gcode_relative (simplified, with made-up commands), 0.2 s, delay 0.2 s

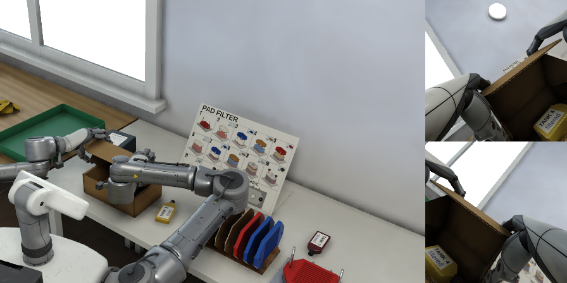R 640 1 156, 68 3 -74, 73 4 68, 75, tips 11 4 134, 25 95 135, 6 95 135, -11 90 131. L 690 187 157, 57 -37 -74, -61 41 -67, 74, tips 11 -4 134, 25 -95 136, 6 -93 135, -12 -89 132. Base. Camera -643 -568 1152, 82 21 -53, 29 -95 8

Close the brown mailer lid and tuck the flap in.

T1 G91 G1 X-2.3 Y-5.0 Z-2.4 A0.1 B-2.4 C-0.1 S73.5
T2 G91 G1 X-1.6 Y6.6 Z-3.1 A-1.2 B-2.2 C0.5 S70.9
T2 M100 (thumb) 0.4 -1.3 -0.1
